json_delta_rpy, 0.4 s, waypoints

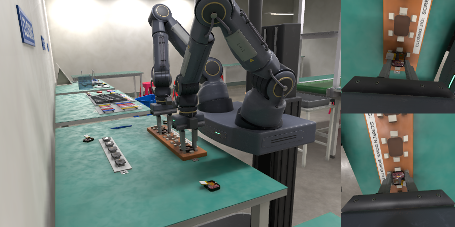R 297 -193 39, 0 0 -100, 100 1 0, 34. L 295 49 39, 0 0 -100, -100 -1 0, 34. Base. Camera 693 865 388, -36 -90 -24, -92 38 -4

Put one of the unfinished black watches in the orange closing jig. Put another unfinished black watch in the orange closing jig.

{"right": {"position": {"x": -0.1, "y": -0.6, "z": -1.5}, "rotation": {"roll": 0.1, "pitch": 0.1, "yaw": -0.1}, "grip": 0.44}, "left": {"position": {"x": -0.5, "y": 0.0, "z": -1.8}, "rotation": {"roll": -0.4, "pitch": -0.1, "yaw": -0.1}, "grip": 0.44}, "base": {"forward": 0.0, "left": 0.1, "turn_left": 0.0}}
